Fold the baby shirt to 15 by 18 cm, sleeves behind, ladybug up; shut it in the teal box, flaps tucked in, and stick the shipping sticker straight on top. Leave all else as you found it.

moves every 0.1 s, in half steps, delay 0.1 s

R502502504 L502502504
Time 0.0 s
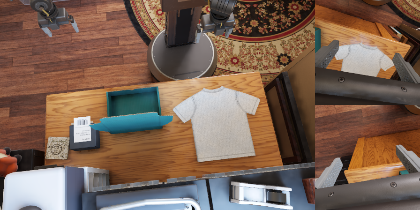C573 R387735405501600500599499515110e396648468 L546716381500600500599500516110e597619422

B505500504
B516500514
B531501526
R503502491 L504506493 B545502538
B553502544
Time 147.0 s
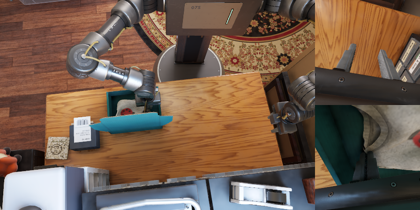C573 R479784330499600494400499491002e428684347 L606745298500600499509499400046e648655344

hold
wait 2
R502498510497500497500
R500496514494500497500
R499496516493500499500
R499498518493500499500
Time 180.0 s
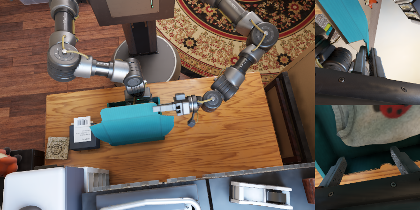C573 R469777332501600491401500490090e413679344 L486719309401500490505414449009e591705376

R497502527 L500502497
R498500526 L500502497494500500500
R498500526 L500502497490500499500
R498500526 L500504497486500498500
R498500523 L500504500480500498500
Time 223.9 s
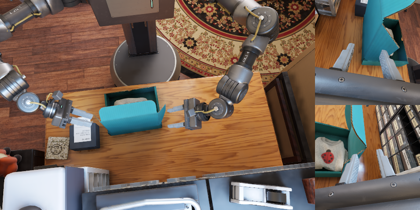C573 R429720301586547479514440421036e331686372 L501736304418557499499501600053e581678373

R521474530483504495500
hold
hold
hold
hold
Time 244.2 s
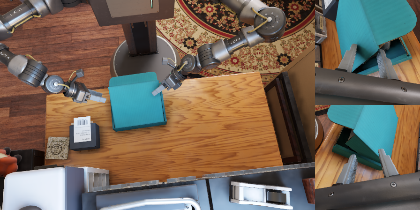C573 R430752333574567495549441435044e327692376 L487760341429564471533567566042e591686378

R504480525513512504500
R510484539513514504500
R519490553514514505500
R526492560516514504503e516480482
R532494554516514504500e527478474
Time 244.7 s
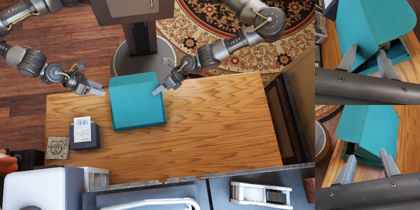C573 R431747341571570494542451424048e326689377 L487760341429564471533567566042e591686378

R535498544514512505500e534486463
R541500527e537492458
R543502513504502501500
R546504507
R547506505
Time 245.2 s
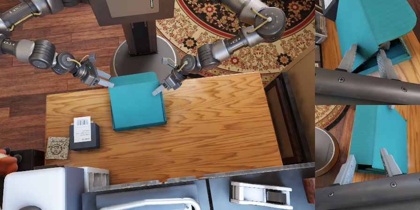C573 R441746349568573495537460416051e333684371 L487760341429564471533567566042e591686378

R541506506
R533506503
R524508503
R517510505
R513512504
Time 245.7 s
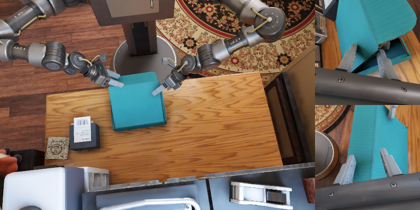C573 R450747350568573496537460416051e341684363 L487760341429564471533567566042e591686378

R510516504
R509518503 L503500503
R506518503 L507498501
R504514504 L510496501
L514496502
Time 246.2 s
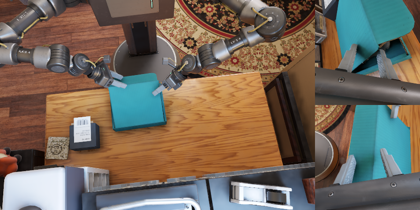C573 R453751350569573495537460416051e344686360 L488760341429564471533567566042e591685379

L520498505
L524498503
L528498505
L530498503
L526498505
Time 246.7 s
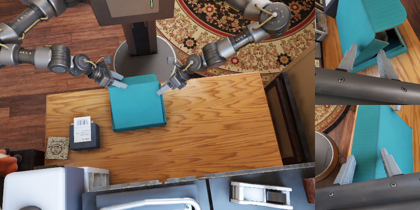C573 R453752350569573496537460416051e344687360 L493759341429564471533567566042e596685383

L521498504503498500503
L516498501510488501500
L511498497517476502504
L508496491523470502500e487484488
L508494486524468503500e481480485
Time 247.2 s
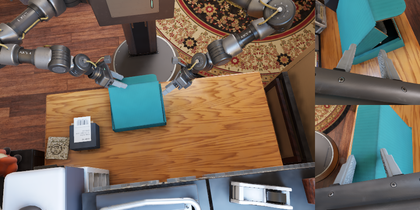C573 R453752350569573495537460416051e344687360 L498758341431565469527563573046e599684387

L509494484524468503500e481482485
L511494483524468503504e481484485
L509492478524470503500e480482484
L508492477523470505500e474484481
L509494476521468504500e478488482
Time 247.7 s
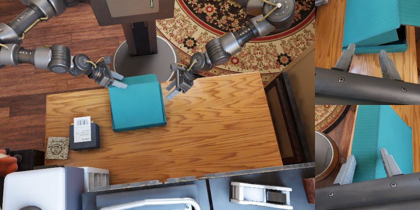C573 R453752350569573495537460416051e344687360 L501756336438571466501545589050e596678385

L509494476523468502504e477486481
L509496476523470502500
L508494474524470503500
L508496474524468503500
L506500476524468503504
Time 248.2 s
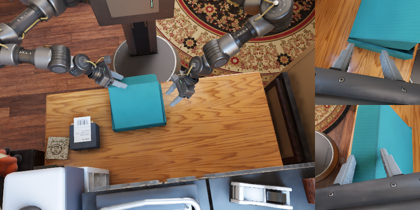C573 R453752350569573495537460416051e344687360 L503754329446576465475525593054e591673382

L501504476523470502500
L495504473521470504500
L486504468521468504500
L478508465524468503505
L468508461524468503500
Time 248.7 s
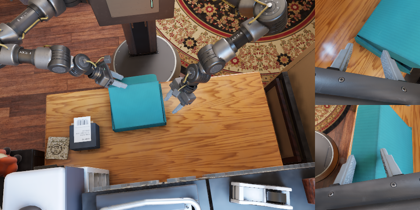C573 R453752350569573495537460416051e344687360 L503754321453582467448504585058e584671377

L460510460524470503500e425506452
L455510461523470502500
L452510461521468504505
L449512464521468504500
L446514464523468505500
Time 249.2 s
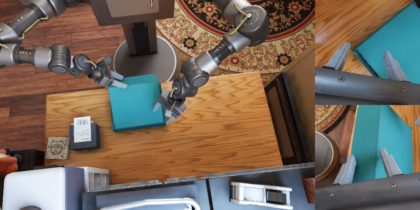C573 R453752350569573495537460416051e344687360 L492757310459587473427486566068e567671367

L445514468524470503500
L447516472523470502505
L448516476521468504500
L451516482521468504500
L453522489524470503500
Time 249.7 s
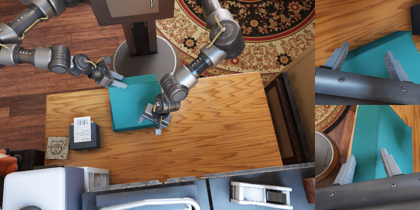C573 R453752350569573495537460416051e344687360 L478760301462591481412471538073e548677359

L452526493524470503500
L450536495523468502500
L452540496521468504503
L460542501523468505500
L469540504521472504500
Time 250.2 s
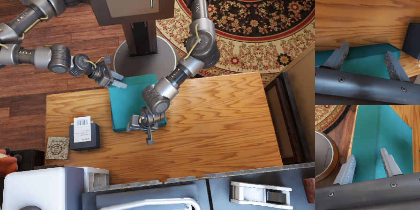C573 R453752350569573495537460416051e344687360 L465768298464593491407464505073e529686355

L480536506513482501500
L486534509
L492532512
L495528514500500500500
L500518511
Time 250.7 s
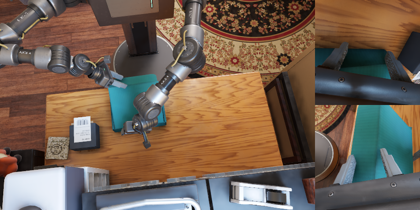C573 R453752350569573496537460416051e344687360 L458777298463593495408463489076e520695355

hold
hold
hold
R500504500
R498506496
R500508492 L503502508
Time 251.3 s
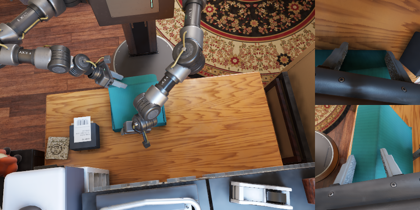C573 R453752350569573495537460416051e344687360 L458779298463593495408463489076e520696355

R503508491
R504510490
R504510487
R504510487
R504510487
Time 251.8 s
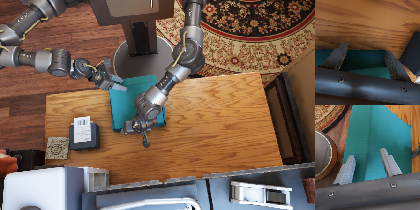C573 R453754347569573496537460416051e344689360 L458779298463593495408463489076e520696355

R504510487
R504510487e515504490
R504510490
R503510491
R503512494
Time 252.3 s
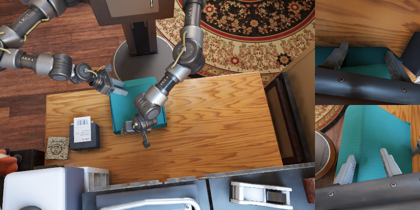C573 R453756343569573496537460416051e345689359 L458779298463593495408463489076e520696355

R501510493
R501508493
R503506494
R503504497
R501504499
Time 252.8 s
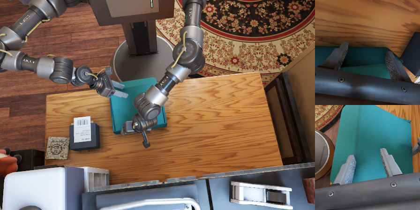C573 R453758341569573496537461416051e346691358 L458779298463593495408463488076e520696355

hold
hold
hold
R503498503503502500509
R503492506508506500522
R504490507514510500500
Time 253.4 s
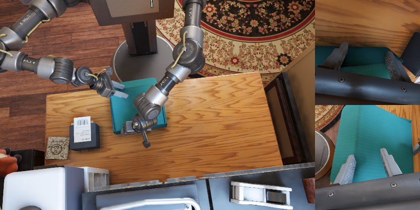C573 R453758341569573497536462415051e346691358 L458779298463593495408463488076e520696355

R503494508517512499530
R500496506520512499500
R497498506520514499513
R497500509517514499500
R496502513514514500508
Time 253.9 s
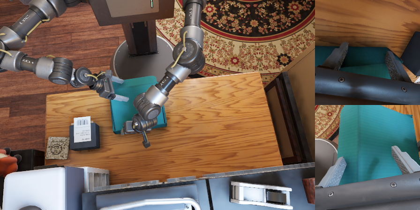C573 R453756342569572501527476407098e346690358 L458779298463593495408463489076e520696355

R495504514511514502500
R495506514510512501500
R496506516506510500500
R496506516503508500500
R498508514499504501500
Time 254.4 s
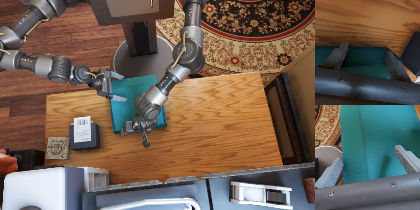C573 R452757345569572500516485402106e344692360 L458779298463593495408463489076e520696355

R499508510496500502500
R500508506493500502500
R502506504
R502504504497500500500
hold
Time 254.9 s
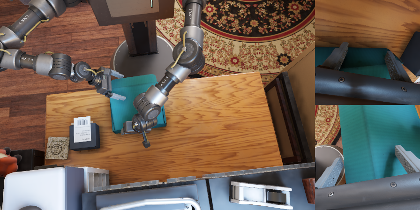C573 R451758346568573496514482403106e343692360 L458779298463593495408463489076e520696355

hold
R504500496507502504500
R504500490513502507500
R505502491504502504500
R504506496494502500500
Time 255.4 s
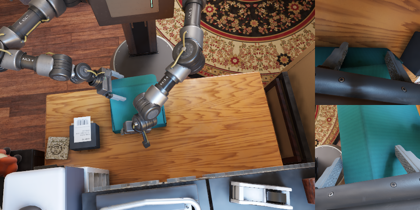C573 R452758345567574499513486402106e345691359 L458779298463593495408463489076e520696355

R501508496487500499500e504506496
R500510494486500498500e503508497
R503512491486500498500
R504514487487500499500
R504514484489500500500
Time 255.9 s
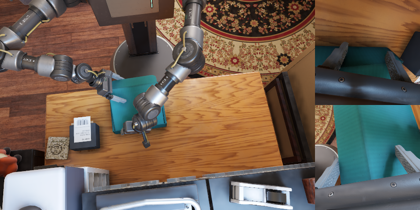C573 R452760343568573492513477404106e344693359 L458779298463593495408463489076e520696355

R504514484490502499500
R505514483
R504514481500500500497
R505512483
R505510486506500503500
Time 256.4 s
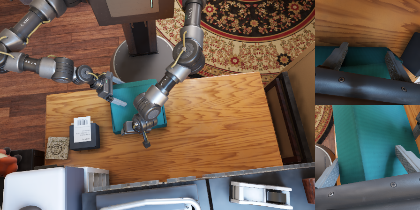C573 R452762339569571486513469406107e344696359 L458778298463593495408463488076e520696355

R504512487507502504497
R502512489
R503514491506502503497
R503512494
R503512497506500503497
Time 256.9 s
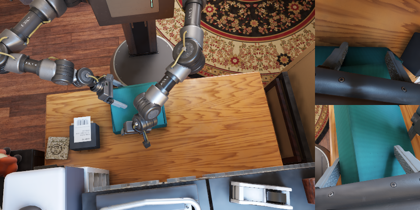C573 R453762336569571484513467406102e345696358 L458778298463593495408463488076e520696355

R501510499504500501500
R501512499504500501497
R501510499
R501510501507500501497
hold
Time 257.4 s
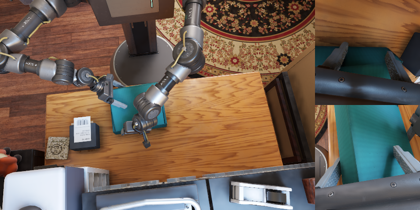C573 R453762336569570483513465407100e345696358 L458778298463593495408463488076e520696355

R501510501507500501503
R503504503503498494500
R503498506502494486506
R506494505503490476500
R504494501506488470500
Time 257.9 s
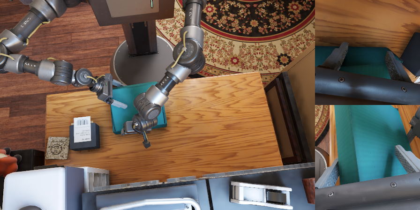C573 R453762336574566485513464408106e343698360 L458778298463593495408463488076e520696355

R504496498509488467500
R504498496510488469500
R503502494512490467500
R503504494514490467500
R501506493516490468500
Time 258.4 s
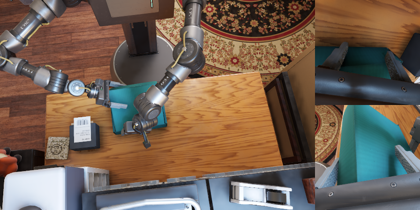C573 R454761337590544498513469406106e336709366 L458778298463593495408463488076e520696355

R501506493515492470500
R500510492515492475500
R500512489515494481500
R501516487514496488500
R502518486513498495500
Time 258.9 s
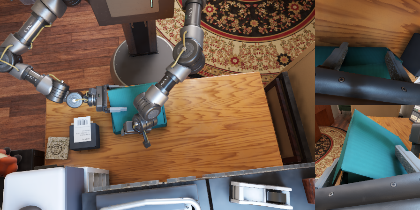C573 R454761334597521508513474404106e336719368 L458778298463593494408463488076e520696355

R501520487513500501500e525506479
R501520487e526504478
R500520489512502505500
R501518493
hold
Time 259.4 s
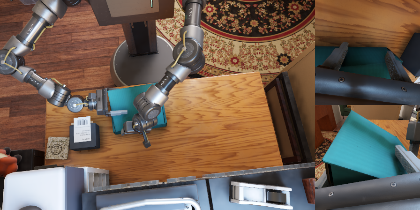C573 R454762332598518509514476404106e338721366 L458778298463593494408463488076e520696355

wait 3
R499514499509502505500
R499516501
R499518501510502507500
R497518503
R499516501512500505500
